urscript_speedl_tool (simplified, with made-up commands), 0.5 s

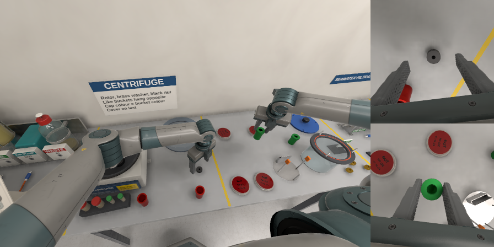R 379 564 501, 14 93 33, 92 0 -39, 41. L 69 682 368, -1 100 0, 75 0 66, 90. Base. Head -18 46. Camera 747, 0 72 69, 100 0 0

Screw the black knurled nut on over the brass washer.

right: speedl(in_tool([0.000, -0.001, -0.001, 0.00, 0.00, 0.00]), a=5)
right: rq_move(194)
left: speedl(in_tool([0.001, 0.000, 0.001, 0.01, -0.01, -0.01]), a=5)
left: rq_move(76)
set_base([0.000, 0.000, 0.000])
set_head([0.00, 0.00])
